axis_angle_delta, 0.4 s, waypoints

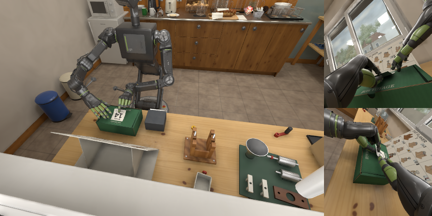R 618 -99 78, 1 8 -100, 43 90 8, 24, tips 55 104 74, 27 143 97, 1 142 113, -18 145 97, -40 123 85. L 618 37 106, 87 -1 -50, -49 -23 -84, 0, tips 16 -38 124, 18 -49 124, 6 -45 63, -10 -43 56, -22 -42 51. Base. Camera 1180 423 756, -69 -14 -71, -19 98 -2

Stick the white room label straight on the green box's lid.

right position: 0.4 4.3 0.2; rotation: -0.35 0.74 0.58 3.0; gripper: 2.4; index: 0.0 0.0 0.0; middle: 0.2 0.2 -0.1; ring: 0.0 -0.1 0.0; little: 0.0 -0.1 0.0
left position: 0.1 0.1 -0.3; rotation: 0.02 1.00 0.00 5.8; thumb: 0.3 -0.8 -0.3; index: 0.1 0.6 -0.2; middle: 0.0 0.0 0.0; ring: 0.0 0.1 0.0; little: 0.0 0.0 0.0
base: 0.0 0.0 0.0
